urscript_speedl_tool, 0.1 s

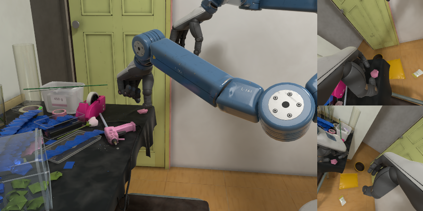R 106 190 1140, -1 100 0, -85 0 52, 57, tips 21 27 177, 29 105 178, 6 106 178, -18 107 172, -39 109 155. L -67 354 999, 0 100 2, 45 2 -89, 28, tips 23 -32 155, 23 -100 156, 8 -62 105, -14 -57 94, -30 -56 85. Camera 1139, 0 33 94, 100 0 0

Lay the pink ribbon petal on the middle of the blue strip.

speedl(in_tool([-0.001, 0.000, 0.000, 0.00, 0.00, 0.00]), a=5) # right
rq_move(148) # right
set_thumb([0.000, 0.000, 0.000]) # right
set_index([0.000, 0.000, 0.000]) # right
set_middle([0.000, 0.000, 0.000]) # right
set_ring([0.000, 0.000, 0.000]) # right
set_little([0.000, 0.000, 0.000]) # right
speedl(in_tool([0.006, -0.011, 0.048, 0.00, 0.00, 0.00]), a=5) # left
rq_move(204) # left
set_thumb([0.000, 0.000, 0.000]) # left
set_index([0.000, 0.000, 0.000]) # left
set_middle([0.000, 0.000, 0.000]) # left
set_ring([0.000, 0.000, 0.000]) # left
set_little([0.000, 0.000, 0.000]) # left
